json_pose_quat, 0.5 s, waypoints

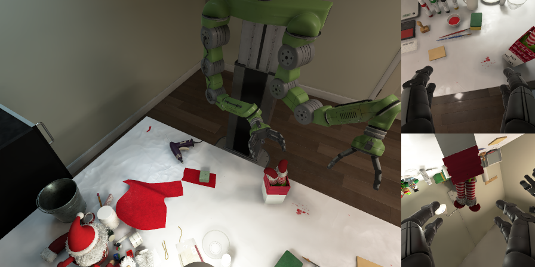R 425 255 190, 79 61 3, -58 75 32, 104, tips 18 -60 146, 18 60 147, -18 60 147, -18 -60 147. L 403 555 215, 56 0 -83, -19 -97 -12, 126, tips 18 74 147, 18 -74 147, -18 -74 147, -18 74 147. Camera 1087 332 899, -60 -37 -71, -52 85 0
{"right": {"position": [0.425, 0.255, 0.190], "rotation": [0.633, -0.115, 0.687, 0.337], "gripper": 0.104, "thumb": [0.018, -0.060, 0.146], "index": [0.018, 0.060, 0.147], "middle": [-0.018, 0.060, 0.147], "ring": [-0.018, -0.060, 0.147]}, "left": {"position": [0.403, 0.555, 0.215], "rotation": [0.031, -0.950, 0.108, -0.290], "gripper": 0.126, "thumb": [0.018, 0.074, 0.147], "index": [0.018, -0.074, 0.147], "middle": [-0.018, -0.074, 0.147], "ring": [-0.018, 0.074, 0.147]}}

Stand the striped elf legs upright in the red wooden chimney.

{"right": {"position": [0.407, 0.240, 0.208], "rotation": [0.635, -0.113, 0.686, 0.337], "gripper": 0.105, "index": [0.018, 0.061, 0.146], "middle": [-0.018, 0.060, 0.146], "ring": [-0.018, -0.061, 0.147]}}
